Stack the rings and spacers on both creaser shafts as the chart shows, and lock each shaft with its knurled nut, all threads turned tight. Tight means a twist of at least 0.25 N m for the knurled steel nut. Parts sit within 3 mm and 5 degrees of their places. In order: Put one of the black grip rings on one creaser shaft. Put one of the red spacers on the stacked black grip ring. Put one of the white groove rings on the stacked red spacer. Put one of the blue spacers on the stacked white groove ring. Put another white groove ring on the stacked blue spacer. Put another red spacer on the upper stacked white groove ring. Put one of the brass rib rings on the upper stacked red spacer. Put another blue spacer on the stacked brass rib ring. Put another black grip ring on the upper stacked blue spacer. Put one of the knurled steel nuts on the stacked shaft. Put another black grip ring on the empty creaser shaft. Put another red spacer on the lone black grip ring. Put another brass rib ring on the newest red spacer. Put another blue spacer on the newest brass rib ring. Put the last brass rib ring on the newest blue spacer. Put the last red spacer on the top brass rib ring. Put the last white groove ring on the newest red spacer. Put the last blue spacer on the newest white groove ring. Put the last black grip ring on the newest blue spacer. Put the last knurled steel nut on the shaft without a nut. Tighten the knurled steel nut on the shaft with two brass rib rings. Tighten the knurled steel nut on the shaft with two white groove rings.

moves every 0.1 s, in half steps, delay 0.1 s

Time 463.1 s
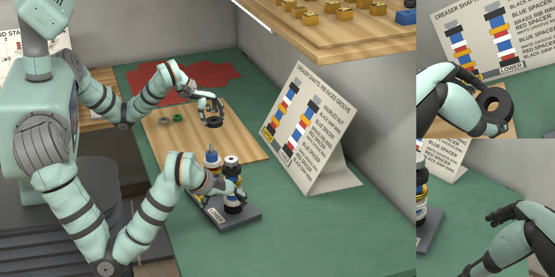C529 R500701524495594534599500514080t513490603i518589604m503590605e431715492 L495695625521593469416501446030t512490604i513431606m505462553e420704658

L471470417500524500500
L478476440501518502500
L485484463499512502500t503482497
L491492482
hold
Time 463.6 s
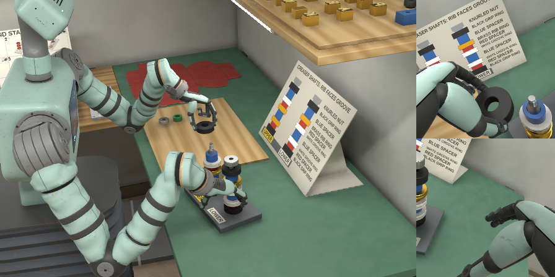C529 R500701523495594534599500514080t513490603i518589604m503590605e431715492 L489689605514593466407500462030t512490604i513431606m505462553e428703650

hold
hold
hold
Lt500483497
L499498502
hold
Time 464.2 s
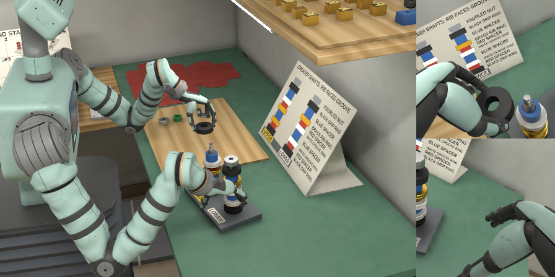C529 R500701523495594534599500514080t513490603i518589604m503590605e431715492 L488689605514593465407500463030t513490604i513431606m505462553e428703649

hold
hold
L501496489
L505496476
L512496457
L518500447
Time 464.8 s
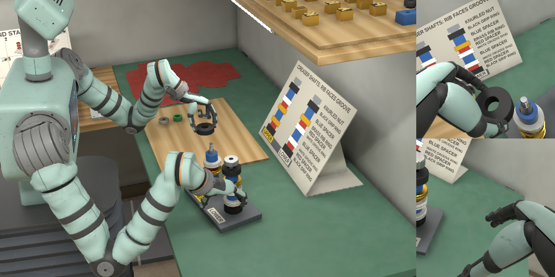C529 R500701524495594534599500514080t513490603i518589604m503590605e431715492 L489689603514593465407500463030t513490604i513431606m505462553e429703648

L512512457499500498500
L507524473
L501534489
L498538501
L497534503
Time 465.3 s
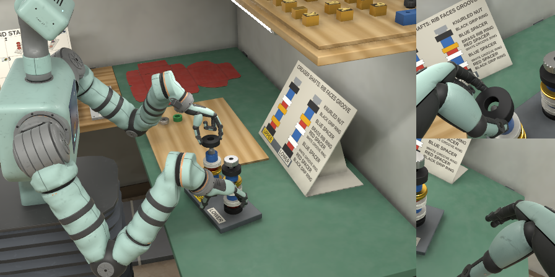C529 R500702523495594534599500514080t513490603i518589604m503590605e431715492 L493695593514593465407500463030t513490604i513431606m505462553e430704644

L496526501
L498512501
hold
hold
hold
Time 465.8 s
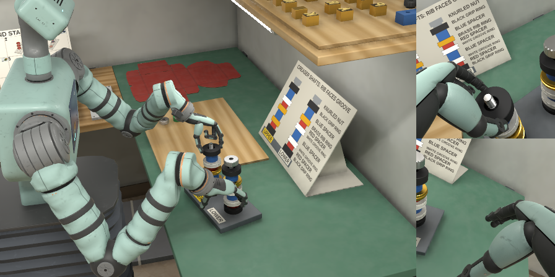C529 R500701523495594534599500514080t513490603i518589604m503590605e431715492 L493701593514593465407500463030t513489604i513431606m505462553e427705646

hold
L498498501t501491499i500509499
L498500501t500499500i500500501
Lt500501500i500499500
Lt500502500i500499500
L498496499t500502500i500499500
L496494501t500503500i500498500
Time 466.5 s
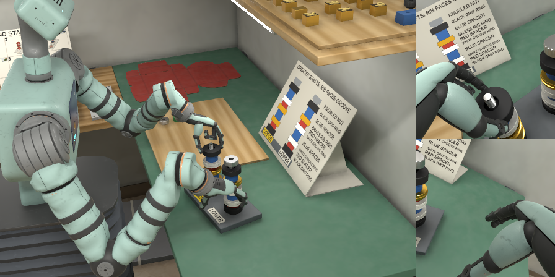C529 R500701523495594534599500514080t513490603i518589604m503590605e431715492 L493701593514593465407500463033t513491604i513429606m505462553e427705646

L491490513t500507500i500494500m500501504
L486486531t500506500m500500505
L480482558500498500500i500497499m500500505
L472482583500494500500m500500505
L475494599500486500500m500501504
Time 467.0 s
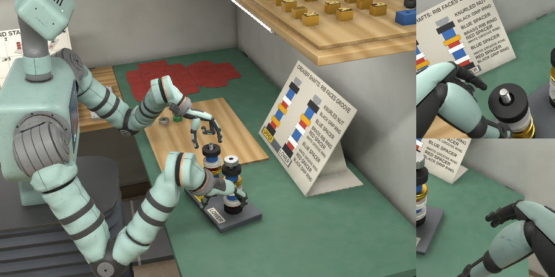C529 R500702523495594534599500514080t513490603i518589604m503590605e431715492 L490699600514593465407500462042t513498604i513423606m505463557e424705651

L480508604500480500500m500501504
L485518605502476501500m500500502
L485520605502474501500
L480520604500474500500
L475522601500474500500
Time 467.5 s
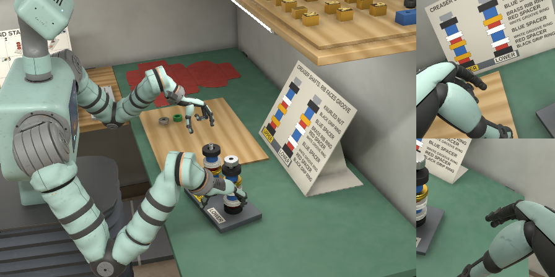C529 R500701524495594534599500514080t513490603i518589604m503590605e431715492 L485702629520593468416500446043t513499604i513423605m505463562e407705665

L469522599502476499500
L462520599502474499500
L455520596502474499500
L452522593502474499500
L449522590500474500500
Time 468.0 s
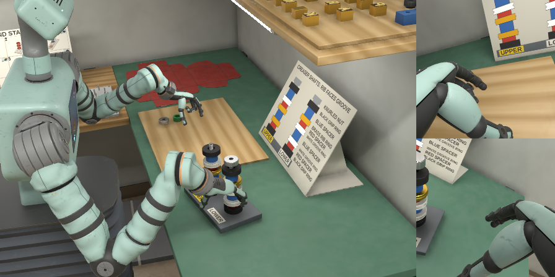C529 R500701524495594534599500514080t513490603i518589604m503590605e431715492 L477708657528593474432500427043t513499604i513423605m505463562e386704672

L447520589500476500500
L445520589502476501500
L445522589502474501500
L445522589500474500500e444486495
L445522589500474500500
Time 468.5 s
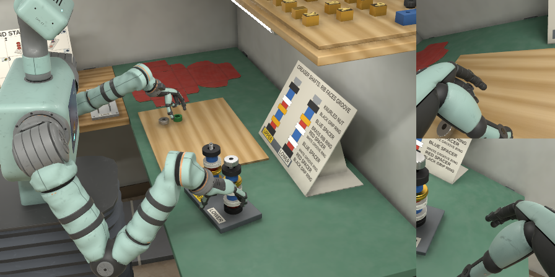C529 R500701524495594534599500514080t513490603i518589604m503590605e431715493 L462715683533593481451500413043t513499604i513423605m505463562e366701672

L446520587502474499500
L448522584502476499500
L454530572502480501500
L466536554501484502500
L480536531500490500500
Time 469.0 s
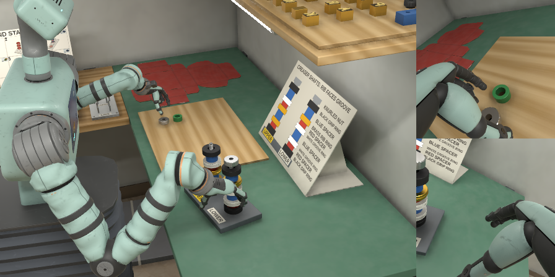C529 R500701524495594534599500514080t513490603i518589604m503590605e431715493 L448722708536593489472500404043t513499604i513423605m505463562e355698670

L493530510
L498516501
hold
hold
hold
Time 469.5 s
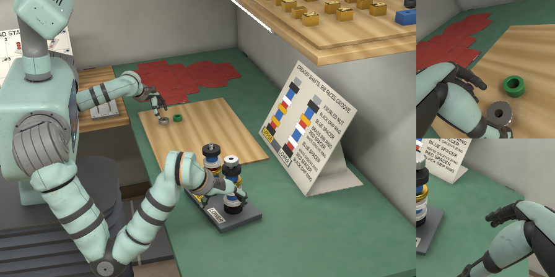C529 R500701524495594534599500514080t513490603i518589604m503590605e431715493 L446729712537593491476500403043t513499604i513423605m505463562e354700668

hold
hold
L499496496
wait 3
L499506498t500495500i500507500
L499514498
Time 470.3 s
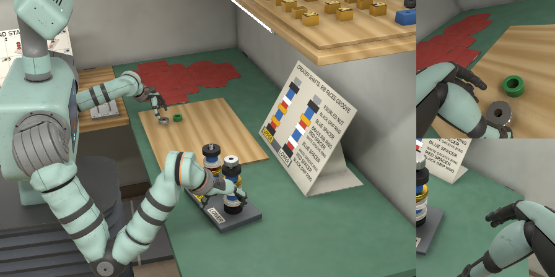C529 R500701524495594534599500514080t513490603i518589604m503590605e431715493 L446730712537593491476500403043t513498604i513424605m505463562e354700668

L498520499t500495500i500507500
L499522498t500496500i500506500
L499520498t500496500i500505500
L499514498t500496500i500505500
L498506499t500496500i500505500
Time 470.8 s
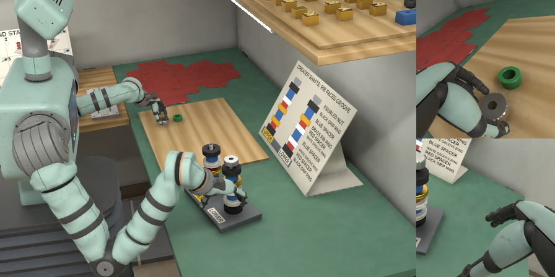C529 R500701524495594534599500514080t513490603i518589604m503590605e431715493 L446736712536593491476500403030t513491604i513434605m505463562e355702666

L498502499t500495500i500505500
Li500504500
Lt500496500i500499500
Li500503500
Lt501489499i501511498m500500498
Lt501482497i502519496m500500497
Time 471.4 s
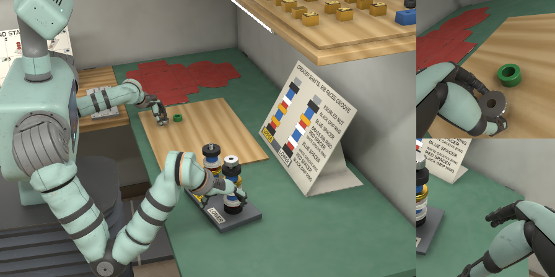C529 R500701524495594534599500514080t513490603i518589604m503590605e431715493 L446737712537593491476500403024t513487604i513438605m505463562e355702665

Lt501480496i502519495
Lt501479495i502520494m500500497
Lt501478495i502520494
Lm500500497
L498494499t502479495
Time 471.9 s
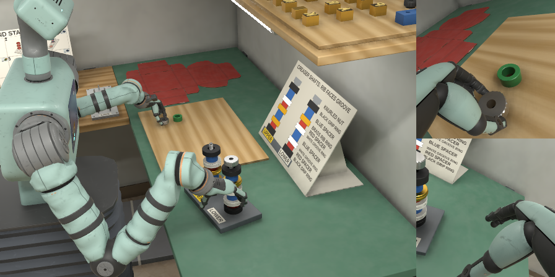C529 R500701524495594534599500514080t513490603i518589604m503590605e431715493 L446737712537593491476500403021t512486604i512440605m505463558e355702665

L498482499
L501466496m500500498
L507446488500502500500
L515432473500506500500e507484523
L532440451500514500500t501479495m500499498e515490523
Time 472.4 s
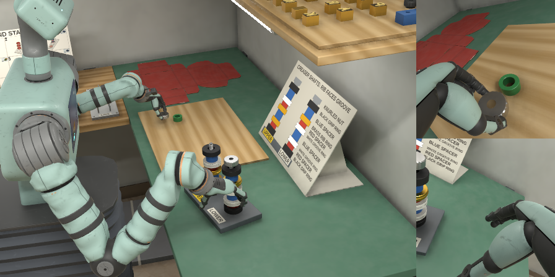C529 R500701524495594534599500514080t513490603i518589604m503590605e431715493 L447729710536593490475500403021t513485604i512440605m505463555e355701667

L546454430500520500500e528500517
L555462419500522500500e537504514
L557464417500524500500
L556464415500524500500
L556466415499524498500
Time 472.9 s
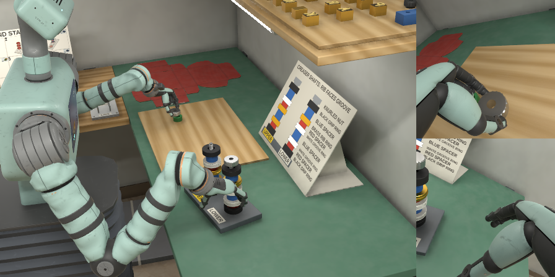C529 R500701524495594534599500514080t513490603i518589604m503590605e431715493 L461717690533593484456500410022t513485604i512440605m505462553e363700672

L556464415499524498500
L554464413498526501500
L551464412498526501500
L547464411499524498500
L542464408499524498500
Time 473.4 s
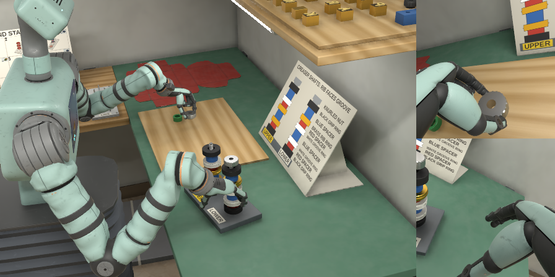C529 R500701524495594534599500514080t513490603i518589604m503590605e431715493 L476709665529593477437500423022t513485604i512440605m505462553e382702674

L537464406498524501500
L533464405500524500500
L530464402499524498500
L525464401498524501500
L519464401498524501500t500479495
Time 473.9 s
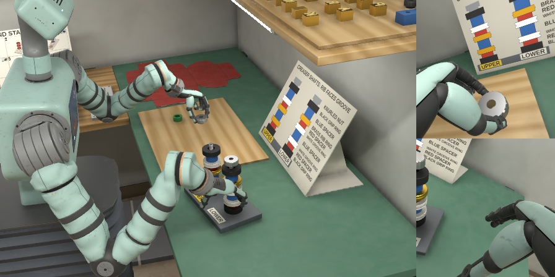C529 R500701524495594534599500514080t513490603i518589604m503590605e431715493 L486700639523593471421500439022t513485604i512440605m505462553e403702670

L514464400499524498500
L510466399498524499500
L505468403498524501500
L501470412500522500500
L498476436500516500500
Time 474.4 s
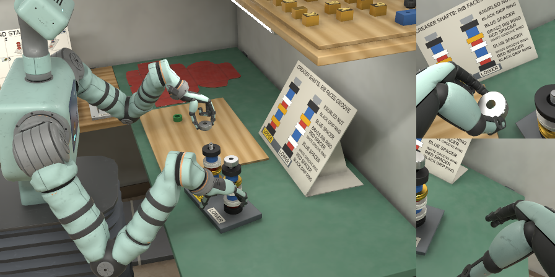C529 R500701524495594534599500514080t513490603i518589604m503590605e431715493 L489691611516593467409500459022t511485604i512440605m505462553e423700661

L496484459498510501500
L496490480
hold
hold
hold
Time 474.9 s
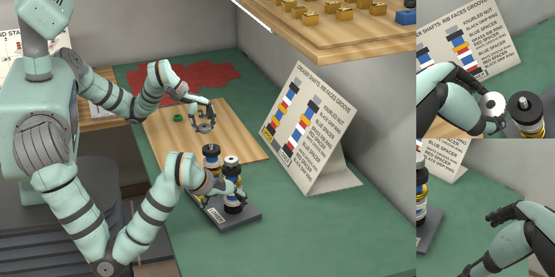C529 R500701523495594534599500514080t513490603i518589604m503590605e431715493 L489689603513593465407500464022t511485604i512440605m505462553e430698656

hold
hold
L496498501
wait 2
L498496501
hold
L499496498
L502496487
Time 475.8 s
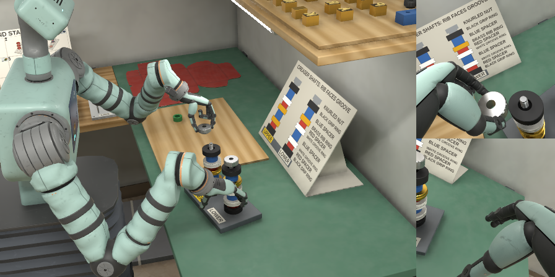C529 R500701523495594534599500514080t513490603i518589604m503590605e431715493 L489689603513593465407500464022t511485604i512440605m505462553e429698656

L509496472
L517500459e523502464
L519504453
L511510466
L502514485
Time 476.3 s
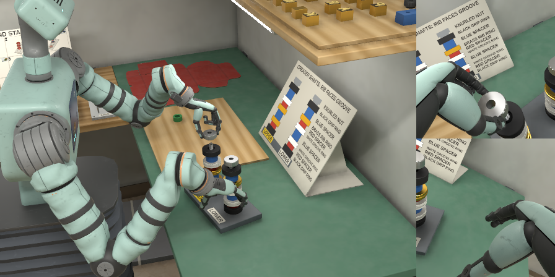C529 R500702523495594534599500514080t513490603i518589604m503590605e431715492 L493691594513593465407500464022t511485604i512440605m505462553e434698649

L499510498
L499506502
L497502503
L496500501
hold
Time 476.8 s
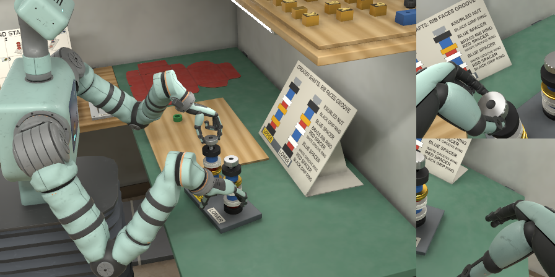C529 R500701524495594534599500514080t513490603i518589604m503590605e431715492 L494694593513593465407500464022t511485604i512440605m505462553e433700649

L495498497
L497498497
L502500499
L501502502
L497504503
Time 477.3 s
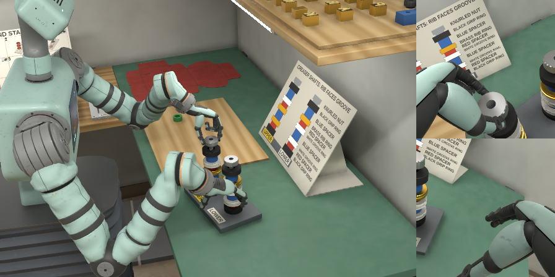C529 R500701523495594534599500514080t513490603i518589604m503590605e431715492 L494695593513593465407500464022t511485604i512440605m505462553e433700648

hold
L498498501
hold
hold
L498500501t501489498i502511498
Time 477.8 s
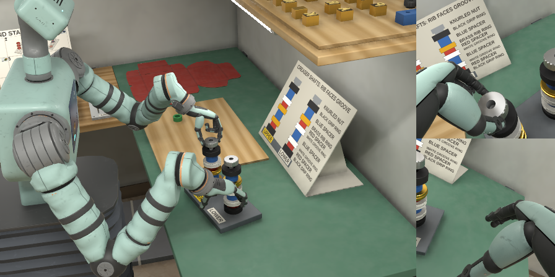C529 R500701523495594534599500514080t513490603i518589604m503590605e431715492 L494695593513593465407500464022t511485604i512440605m505462553e432700649

Lt500501500i500501500
Li500499500
Lt500501500i500498500
Lt500501500i500498500
L498494501t500502500i500497500
L498482501t501507500i500491500m500501503
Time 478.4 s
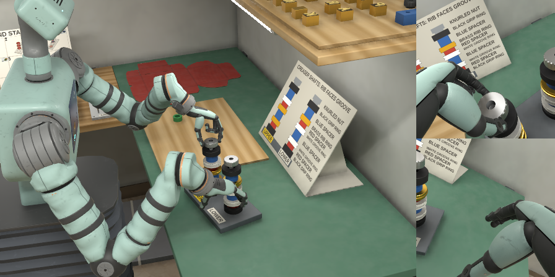C529 R500701523495594534599500514080t513490603i518589604m503590605e431715492 L494696593513593465407500464026t511489604i512437605m505462553e432700649

L498472501t501511500i500487500m500501506
L498470499t501508500m500501506
L498472499t501504500i501494500m500500505
L498480501m500500504
hold
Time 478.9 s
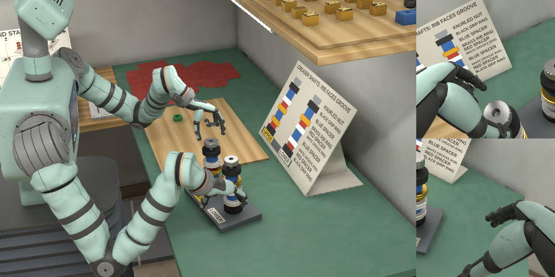C529 R500701523495594534599500514080t513490603i518589604m503590605e431715492 L494690593513593465407500464042t512498605i512424605m505463560e435698647

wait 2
Li500499500m500500501
Lt500503500i502496500m499499510
Lt500507500i504491500m499489528
Lt500510499i505489499m499465539
Lt500509499i506492499m501454533
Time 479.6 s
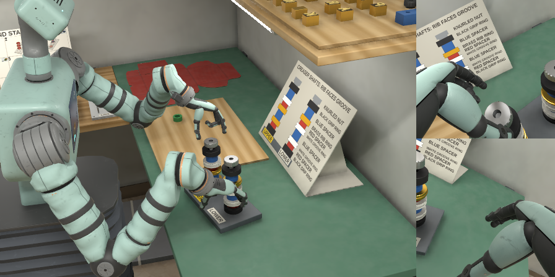C529 R500701523495594534599500514080t513490603i518589604m503590605e431715492 L494689593513593465407500464048t513501605i515419606m504463574e436698647

Lt500506499i504496499m501462516
Lm501476502
Lm501488499
Lm500494499
L496498501
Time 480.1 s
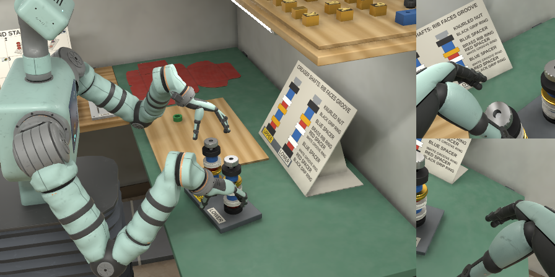C529 R500701523495594534599500514080t513490603i518589604m503590605e431715492 L494689593513593465407500464081t512510603i520411604m505413606e436698647

L496498507 B500499498
L496496514 B499497497
L496496516500498500500 B498495495
L495496520500496500500 B498494493
L495496526500496500500 B498492491
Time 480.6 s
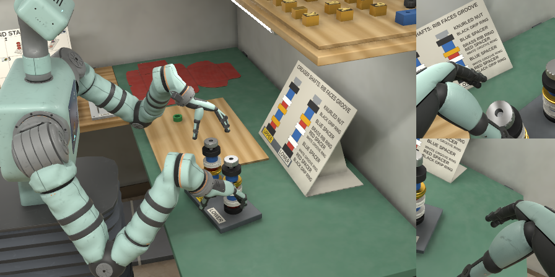C529 R499701522495594534599500513080t513490603i518589604m503590605e430715491 L494689594513593465406500465081t512510603i520411604m505411605e435698647

L497498532500496500500 B498491490
L496498537502496499500 B497490489
L495496541502494499500 B497489488
L493496546500494500500 B496488486
L494496550500494500500 B496487485
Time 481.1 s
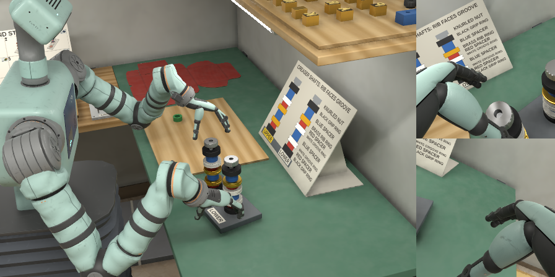C529 R497701511497594534600500509080t513490603i518589604m503590605e427715484 L494689593513593465407500464081t512510603i520411604m505411605e434698646

L492496552500494500500 B496486485
L492498552500494500500 B496485484
L495498554500492500500 B496485483
L495498556502492499500 B495485483
L494498556500494500500e470504525 B495485483
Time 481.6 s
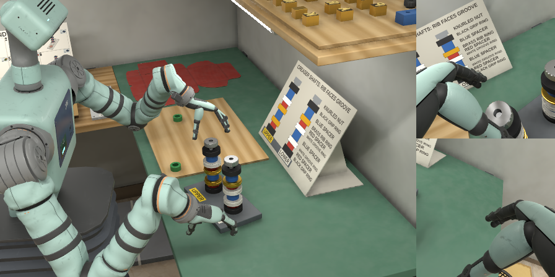C529 R492701496499594534600500503080t513490603i518589604m503590605e421715473 L494689593513593465407500464081t512510603i520411604m505411605e431698644

L490496557500494500500 B496485483
L492496557502492499500 B496485483
L495498556500492500500 B495485483
L495498554500494500500 B495485484
L494498550502494499500 B496486485
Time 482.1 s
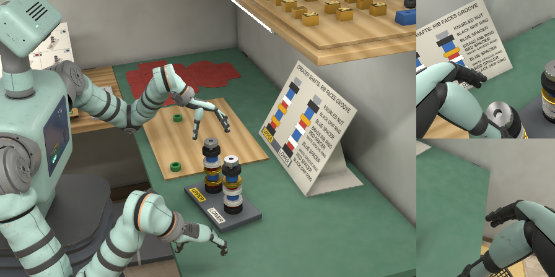C529 R486702480501594534600500496080t513490603i518589604m503590605e413715462 L494689593513593465407500464081t512510603i520411604m505411605e427698641

L495496547502494499500e477502513 B497487486
L496498545500494500500e478504511 B497488487
L495500541500494500500e479502513 B497489488
L494496537 B497491489
L494496531500496500500 B497492490
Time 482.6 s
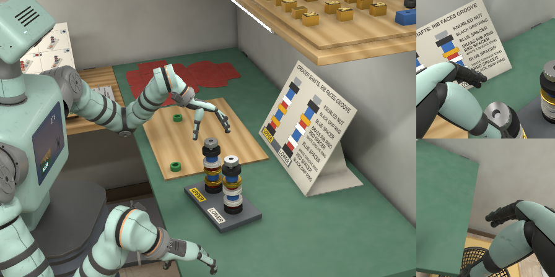C529 R480702467503594534600500491080t513490603i518589604m503590605e407715453 L494689593513593465407500464081t512510603i520411604m505411605e423698636

L495498526500496500500 B498493492
L497498520 B498494494
L500498515500498500500 B499496496
L498496509 B499498497
L497498505
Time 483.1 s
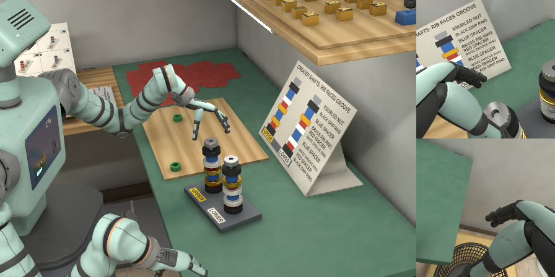C529 R477701461504594534599500488080t513490603i518589604m503590605e403715449 L494689592513593465406500465081t512510603i520411604m505411605e421698634

L497498503
hold
hold
hold
hold
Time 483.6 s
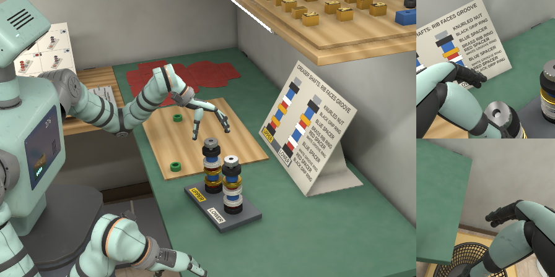C529 R476701461504594534599500488080t513490603i518589604m503590605e402715449 L494689593513593465406500465081t512510603i520411604m505411605e421698634

R498492499e495490474 L498498499
R498486501e486476446 Le491498492
R496478499e481462435 L498498499e486496489
R495472497e481450437 Le483492486
R498468499e483442442 Le478490483
